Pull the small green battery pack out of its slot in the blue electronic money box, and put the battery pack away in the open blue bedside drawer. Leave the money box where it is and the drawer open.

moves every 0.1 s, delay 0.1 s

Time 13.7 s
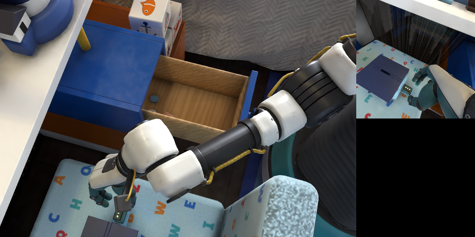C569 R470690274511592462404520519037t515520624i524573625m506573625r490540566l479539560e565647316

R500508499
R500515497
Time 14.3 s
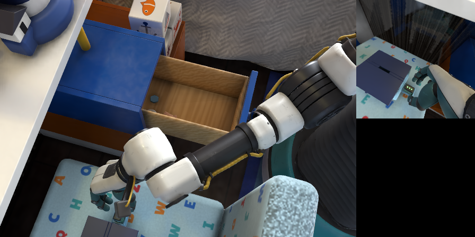C569 R469698273512592462404520519037t515520624i524573625m506573625r490540566l479539560e563645315

R500522498
R500517498
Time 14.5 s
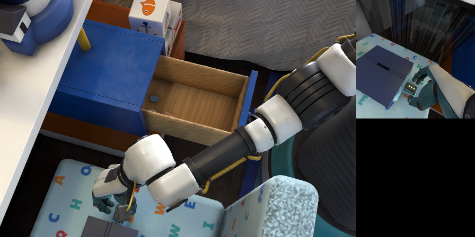C569 R469704272512592462404520520037t515520624i524573625m506573625r490540566l479539560e562644314

R500510499
hold
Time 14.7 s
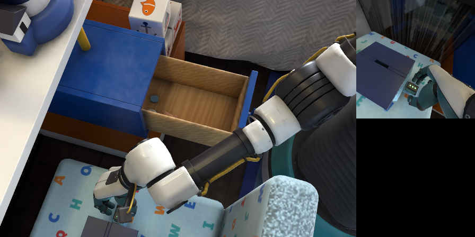C569 R469707272512592462404520520037t515520624i524573625m506573625r490540566l479539560e561643314

R501500500
hold
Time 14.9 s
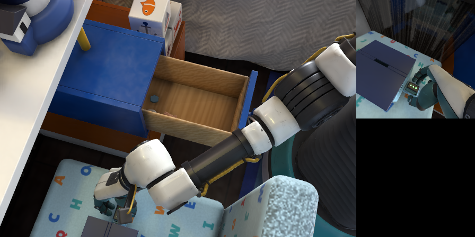C569 R469708272511592462404520520037t515520624i524573625m506573625r490540566l479539560e561642313

hold
Rt500505500i500495500m500495500
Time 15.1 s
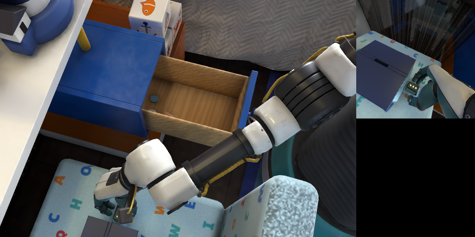C569 R469708272511592462404520520037t515520624i524573625m506573625r490540566l479539560e561643314

hold
Rt500505500i500495500m500495500
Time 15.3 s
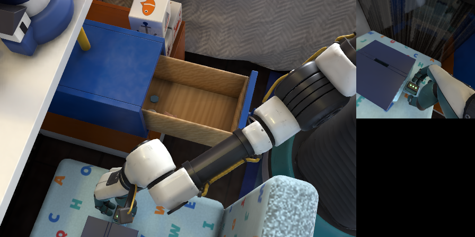C569 R469708272511592462404520520033t515523624i524571625m506571625r490540566l479539560e561643314

Rt500504500i500495500m500495500
Rt500503500i500495500m500495500
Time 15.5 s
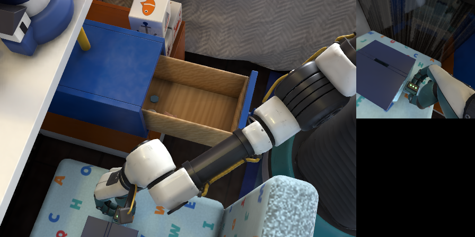C569 R469708272511592462404520520027t515525624i524568625m506568625r490540566l479539560e561643314

Rt500504500i500495500m500495500
Rt500504500i500495500m500495500
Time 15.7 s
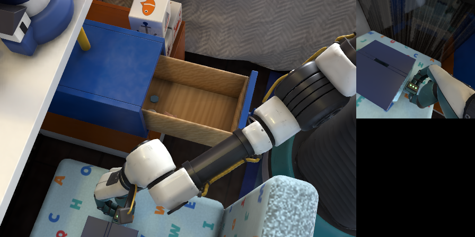C569 R469708272511592462404520520022t515527624i524565626m506564625r490540566l479539560e561643314

Rt500504500i500495500m500495500
Rt500504500i500494500m500499500
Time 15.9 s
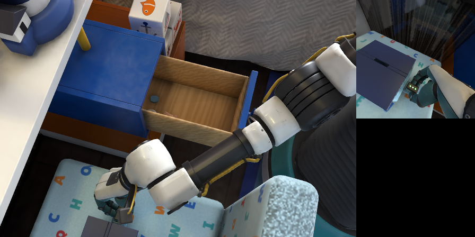C569 R469708272511592462404520520017t515529624i524562626m506562626r490540566l479539560e561643314

Rt500503499i500498499m500498499
Rt501509497i499497498m500496497r500500498l500500498
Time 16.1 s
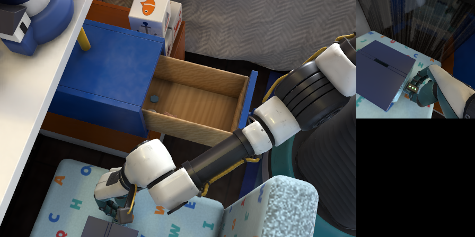C569 R469708272511592462404520520016t515530625i524561626m506562626r490540566l479539560e561643314

Rt501514496i499494498m500493497r500500497l501500497
R501497500t501514496i499493498
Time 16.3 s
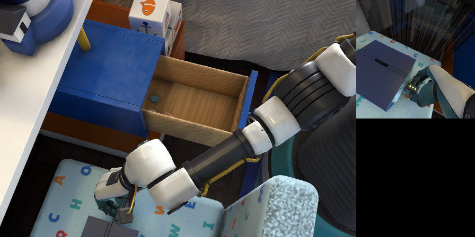C569 R469708272511592462404520520015t515531624i524561625m506561625r490540565l478539559e561643314

R501491500m500493497r500500497l501501497
R501485499i498492497r500500497
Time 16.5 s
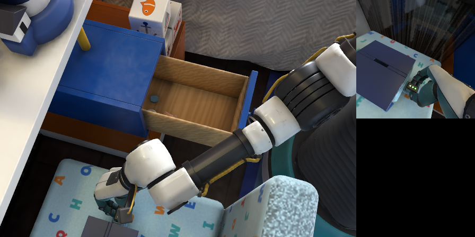C569 R469707272511592462404520520014t516532624i524561626m506561625r490540564l479539557e561643314

R501482499l500500498
R501481500r500500497l500500498
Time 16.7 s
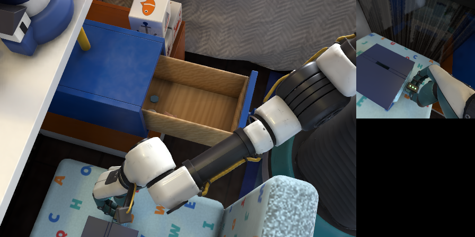C569 R469704271511592462404520520014t516531624i524561625m507561625r490540562l479540556e562643314

R501482500
R501487500r500501497l500501498
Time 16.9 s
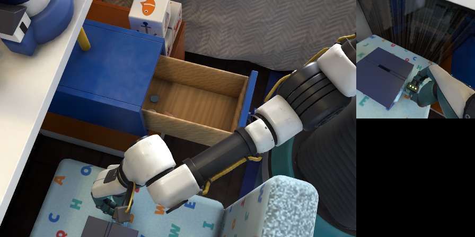C569 R469700272511592462404520520014t515531624i523561625m507561625r490540560l479540554e563644314

R501494500
R501499500r500501498l500501498
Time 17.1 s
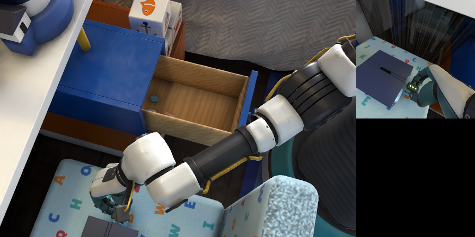C569 R469698272511592462404520520014t515531624i523561625m507561625r490540559l479541553e563644314

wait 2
Rm499493498r499501499l500501499
R501499501
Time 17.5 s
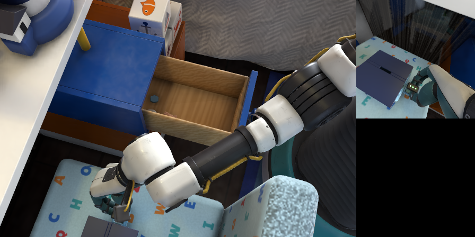C569 R469698272511592462404520520014t515531624i523561625m507561625r490541557l478541552e563644314

R505495506500497500500
R510491513500494500500r500502499
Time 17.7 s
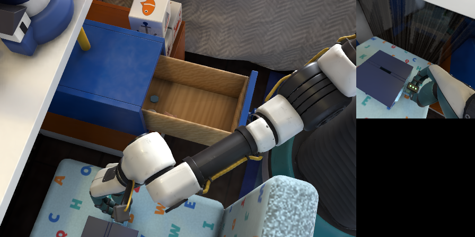C569 R469698272511592462404520520014t515531624i523561625m506561625r490542557l478542551e563645314

R516486524500490500500
R522482532500487500500
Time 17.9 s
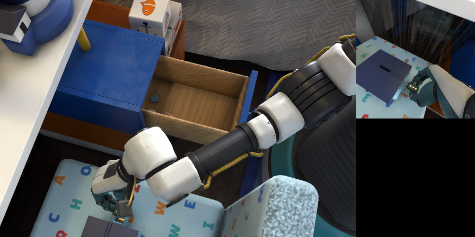C569 R471696274513592463403520516014t515531624i523561625m506560626r490542556l478542551e565647317

R527479538500485500500
R530480541500486500500
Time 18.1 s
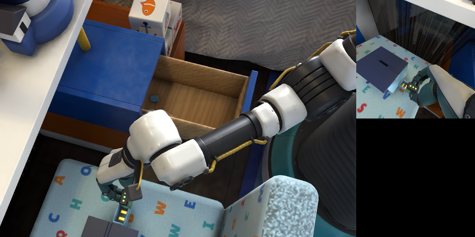C569 R475693280515592464402520508014t515531624i523561625m506560626r490543556l478542551e568651322

R531482543500488500500
R531485544500490499500
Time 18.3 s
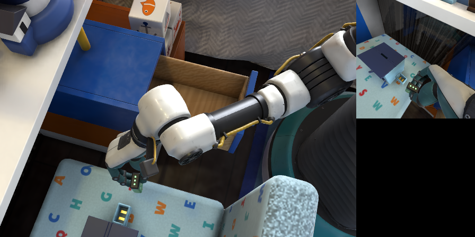C569 R480688289518592466402519499014t515531624i523561625m506560626r490543556l478542551e571655331

R531488545500493499500
R532491545500495499500
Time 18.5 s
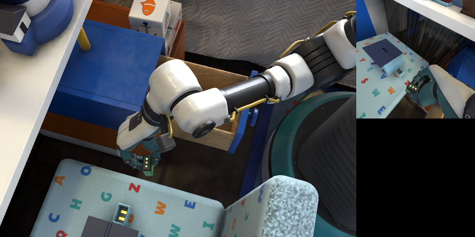C569 R486685297521592467402519492014t515531624i523561625m506560626r490543556l478542551e575658341

R533495546500498499500
R533498547500501500500
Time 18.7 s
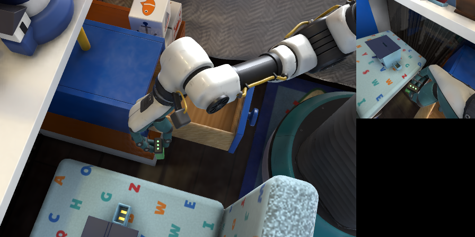C569 R493683306522592468403519489014t515531624i523561625m506560626r490543556l478542551e578659353

R533504546500503500500
R532510544500503499500
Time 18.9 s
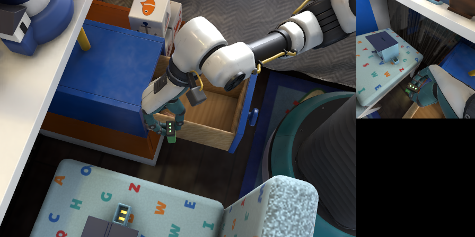C569 R499682316522592468402519489014t515531624i523561625m506560626r490543556l478542551e583658368

R528520538499503499500
R523529532
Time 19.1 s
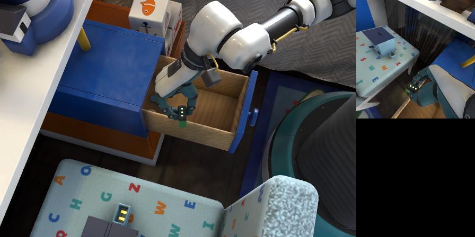C569 R505684325521592468402519491014t515531624i523561625m506560626r490543556l478542551e588653383

R518539523500502500500
R512546516
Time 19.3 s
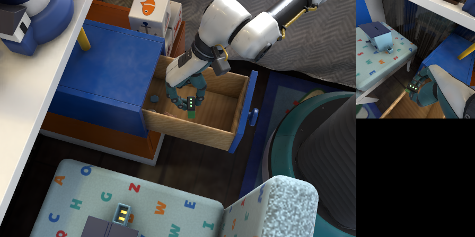C569 R510689332521592467402519492014t515531624i523561625m506560626r490543556l478542551e593648394

R507551508500501500500
R502552504
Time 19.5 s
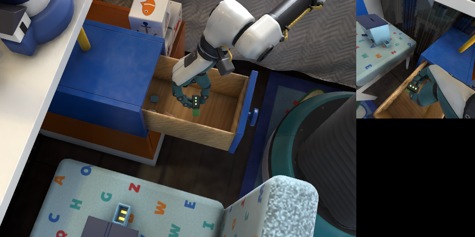C569 R512698335521592467402520493014t515531624i523561625m506560626r490543556l478542551e597649394

R501551500
R500548499
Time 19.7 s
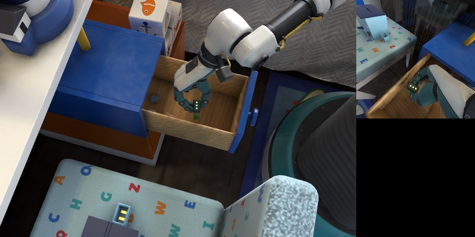C569 R513709336521592466402520494014t515531624i523561625m506560626r490543556l478542551e600653389

R501540500
R501531500
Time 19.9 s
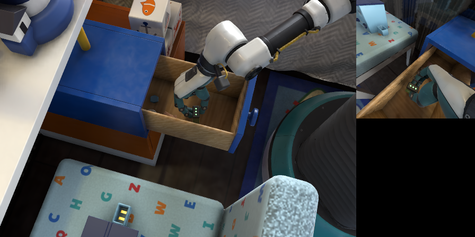C569 R513719336521592466402520494014t515531624i523561625m506560626r490543556l478542551e601656383

R501523500
R500515499
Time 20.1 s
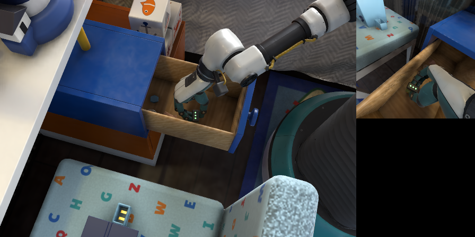C569 R513725336521592466402520494014t515531624i523561625m506560626r490543556l478542551e602658380

R500508500
R501503500
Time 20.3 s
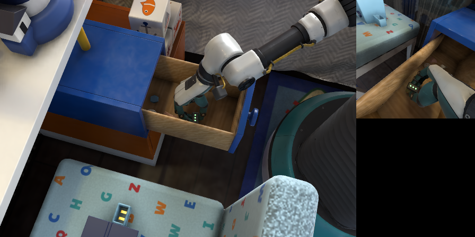C569 R513729336521592466402520494014t515531624i523561625m506560626r490543556l478542551e601659378

Rt499513496i500494498
hold
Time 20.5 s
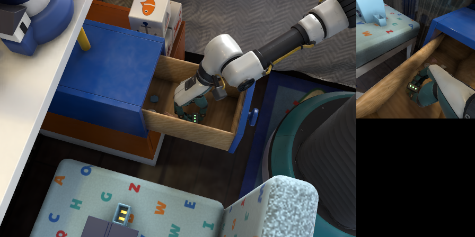C569 R513729336520592466402519494014t516531624i523560625m506560625r490543556l478542551e601659377

hold
Rt500507498i499497499m500497498
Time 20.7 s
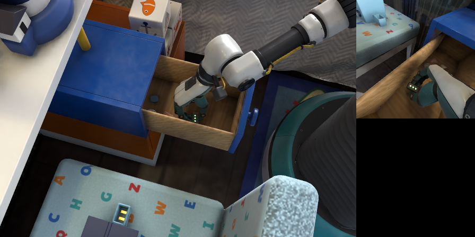C569 R513729336520592466402519494014t515531624i524560625m506560625r490543556l478542551e601659377

Rt501500500i499500500m500500501
Rt500498500i499502500m500502500
